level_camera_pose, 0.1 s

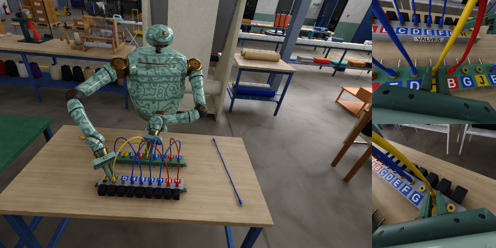R -298 811 668, 51 67 -53, -71 -2 -70, 11. L -153 814 851, -18 69 -70, -97 1 26, 11. Base. Camera 870, 5 56 83, 100 -9 0
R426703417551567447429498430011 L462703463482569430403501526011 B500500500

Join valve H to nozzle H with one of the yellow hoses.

R425704418553566446430499429000 L462708463483572433403501526000
